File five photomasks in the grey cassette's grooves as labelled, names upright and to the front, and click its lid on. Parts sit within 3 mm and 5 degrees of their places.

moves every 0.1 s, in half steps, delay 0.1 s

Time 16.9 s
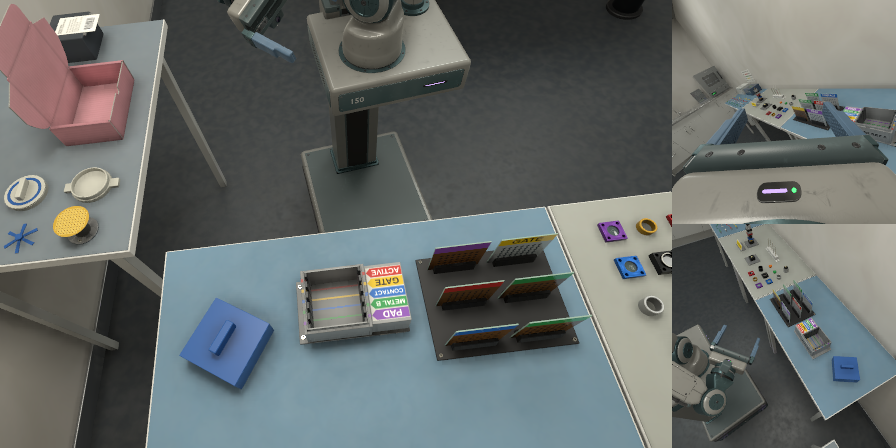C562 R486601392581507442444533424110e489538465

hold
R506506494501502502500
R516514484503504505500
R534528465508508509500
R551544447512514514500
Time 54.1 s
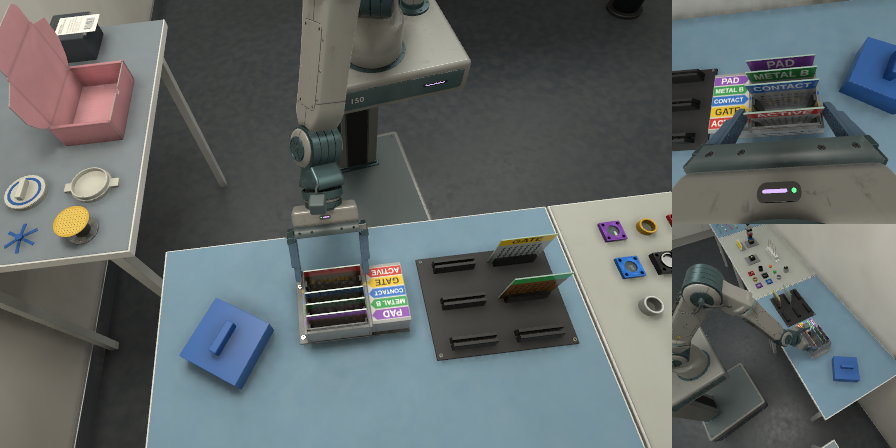C562 R489672315509570429401501489110e500558403

hold
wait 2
R500484500
R503466501
R517448503500508500500
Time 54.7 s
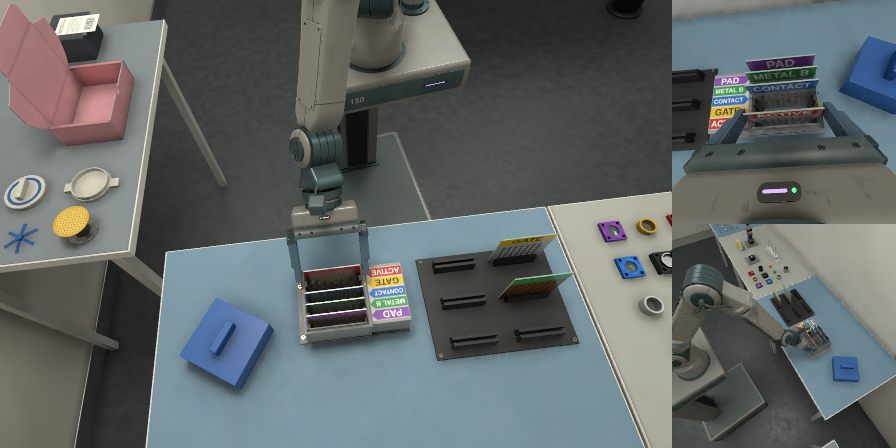C562 R489671315509570429401501489110e500557404

R534442504500518500500
R549454506500526500500
R561472505500528500500
R559484506501530502460
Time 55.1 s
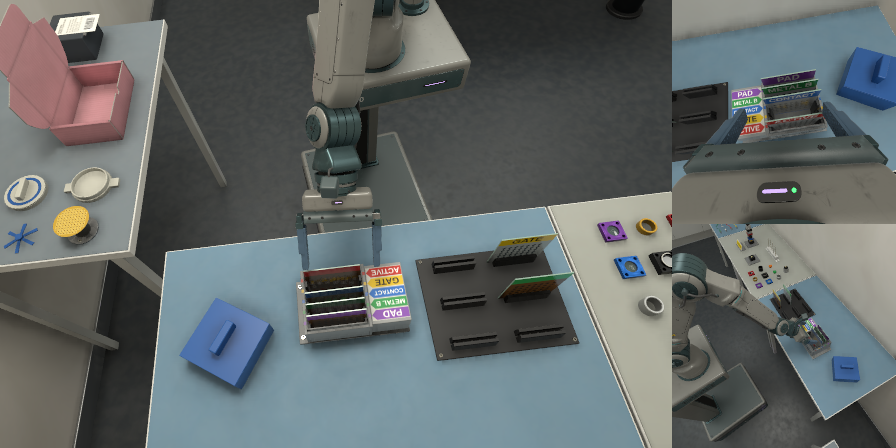C562 R495660316501570429400501500110e508551411

R554490505501528502460
R549494508500526500460
R545496506500526500460
R547494505500526500500
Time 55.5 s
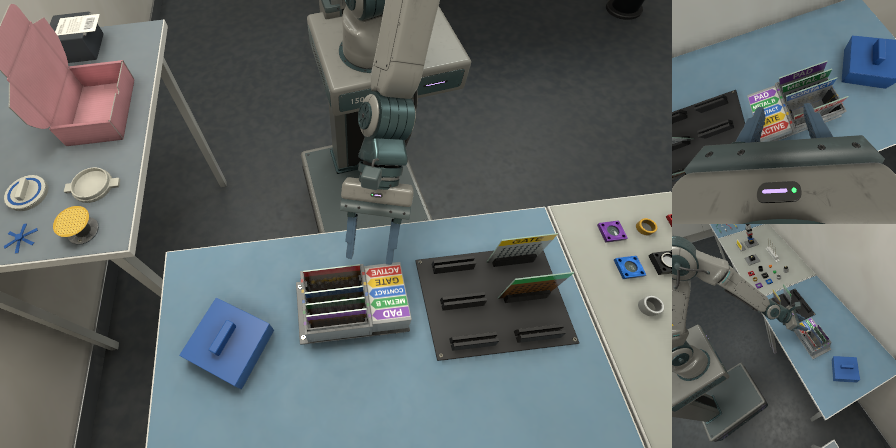C562 R506658317487571431402501520050e531551414

R562496507501530502500
R576496510501540502500
R593498513499548503500
R602498516498552501500
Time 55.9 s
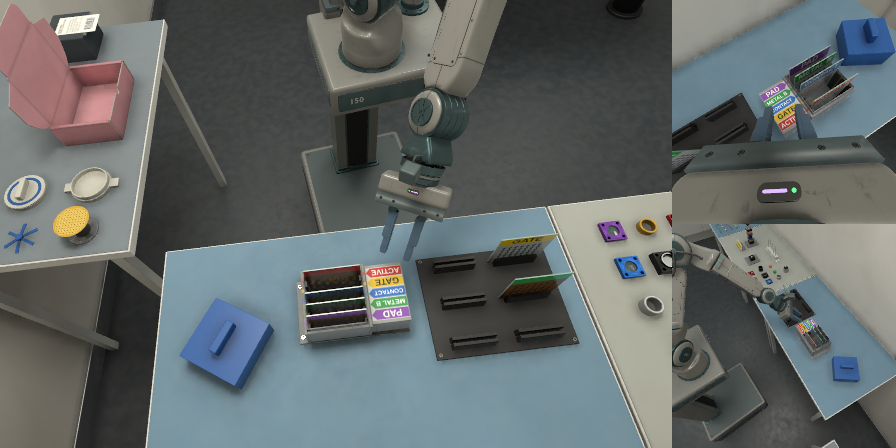C562 R518657319471572436409501542030e556558420

R601498519500552500500
R600500517500554500500
R600502517500554500500
R601502519500552500500
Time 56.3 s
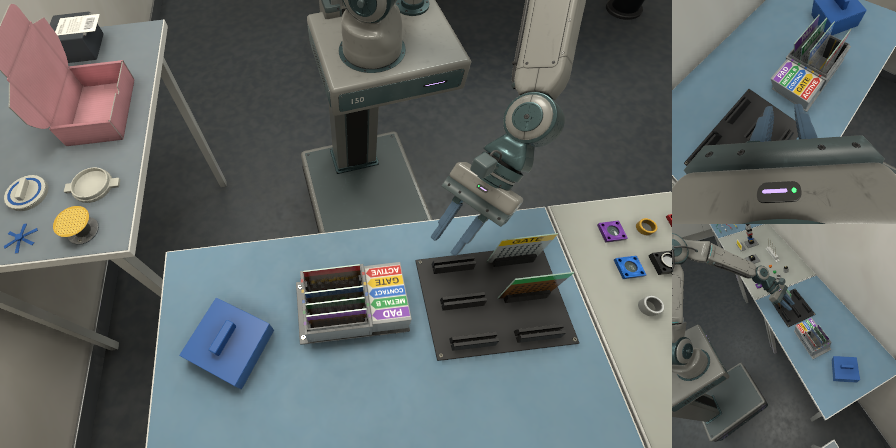C562 R539657323450572451431501572030e573569425

R598502521502552499500e506536458
R595504521502550499500e498540446
R589510518502546499500e497550442
R583514517502544499500e499560441
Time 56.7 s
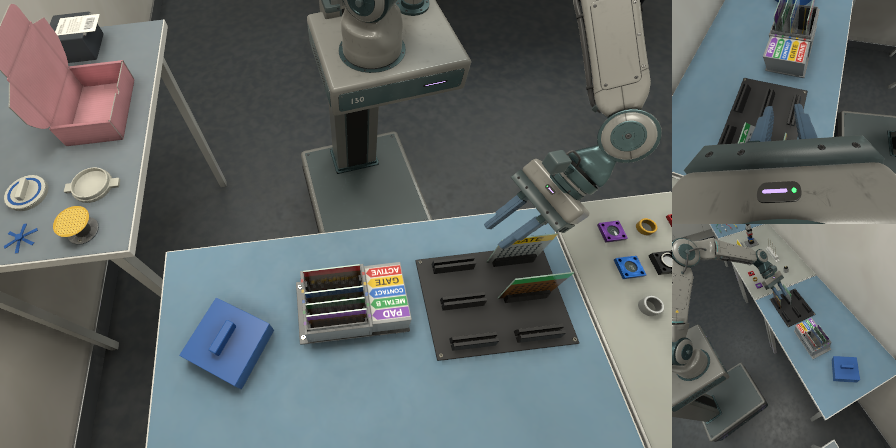C562 R561657326436572473462501593030e576577418

R568518515502536499500e497558445
R544522509500524500500e496544457
R521520506500512500500e493526471
R506510501e492508484
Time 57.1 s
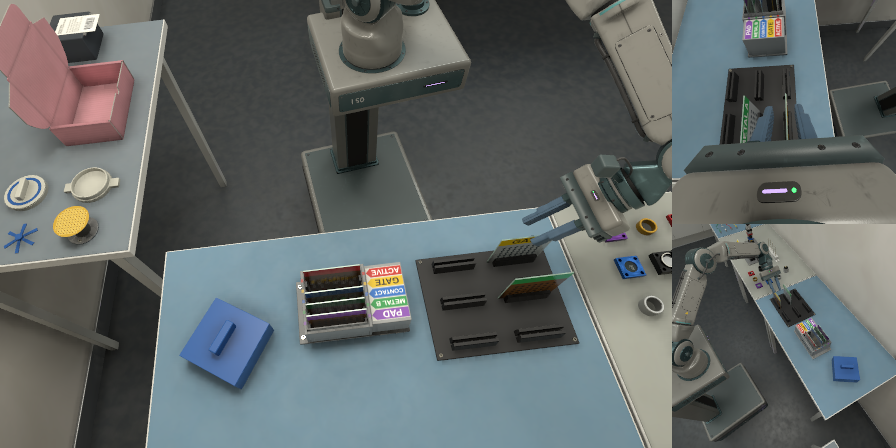C562 R575660329432573490485501599030e576588408

R500504500e493500493
hold
hold
hold
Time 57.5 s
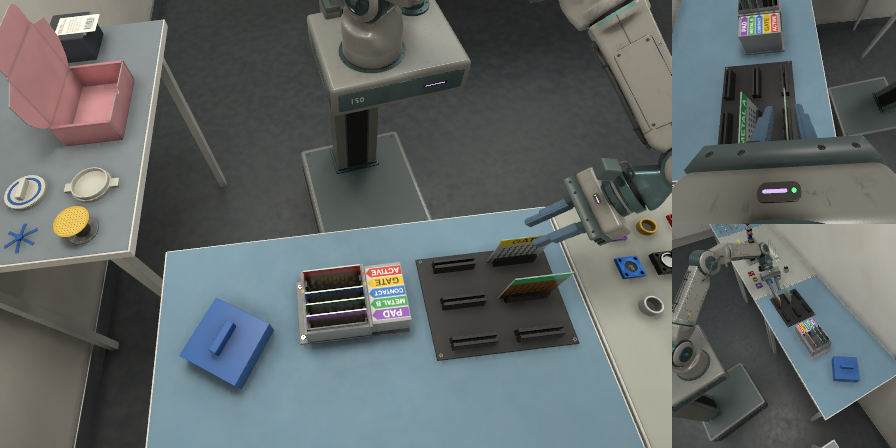C562 R576662330432573492489501599030e575589405

R498514501e494500492
R497530502499500498500e490502485
R496536501e488506482
R497530502e489508483
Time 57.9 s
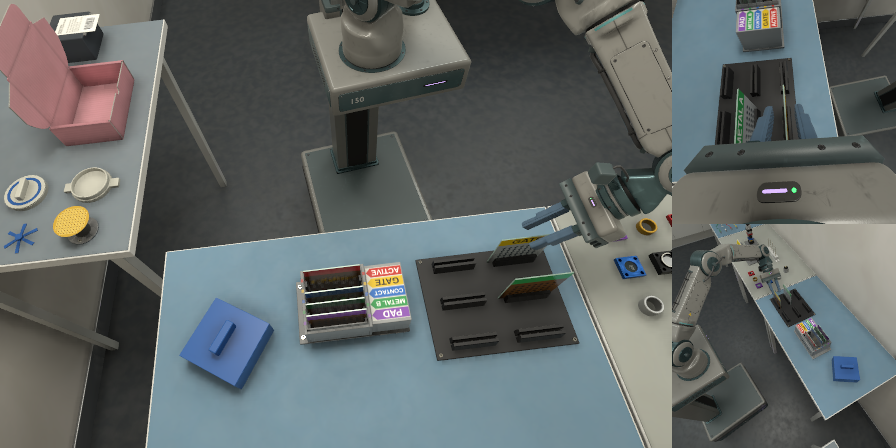C562 R576665330432573491489501599030e573589404

R500518500e492506488
R500506500
hold
R500500500502500499470
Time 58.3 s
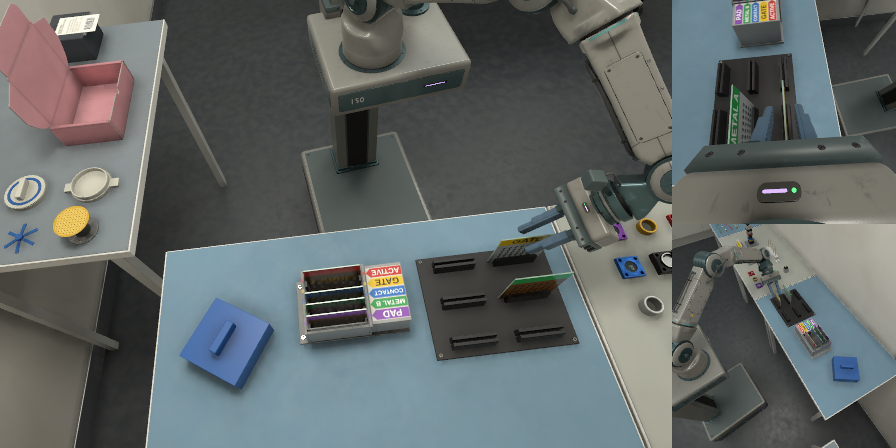C562 R576670330432573491489501599030e572591402

R500500500
hold
hold
hold
hold
